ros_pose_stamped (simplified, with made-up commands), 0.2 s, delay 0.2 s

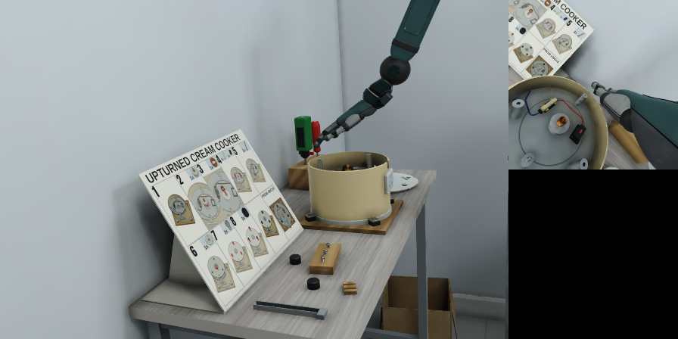R 174 -493 168, 4 -1 -100, 14 -99 1, 27, tips 61 100 76, 25 139 102, 4 146 108. Base. Camera 1490 23 499, -82 -52 -25, -51 86 -10
pose: {position: {x: 0.1744, y: -0.4929, z: 0.1675}, orientation: {x: 0.997, y: 0.072, z: 0.020, w: 0.006}}
gripper: {position: 0.0274}
thumb: {thumb_x: 0.0611, thumb_y: 0.1001, thumb_z: 0.0764}
index: {index_x: 0.0253, index_y: 0.1386, index_z: 0.1019}
middle: {middle_x: 0.0037, middle_y: 0.1464, middle_z: 0.1083}
base: {forward: 0.0000, left: 0.0000, turn_left: 0.000}

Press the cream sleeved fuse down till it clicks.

gripper: {position: 0.0000}
thumb: {thumb_x: 0.0420, thumb_y: 0.0656, thumb_z: 0.0884}
index: {index_x: 0.0164, index_y: 0.0600, index_z: 0.1273}
middle: {middle_x: 0.0048, middle_y: 0.0517, middle_z: 0.0960}
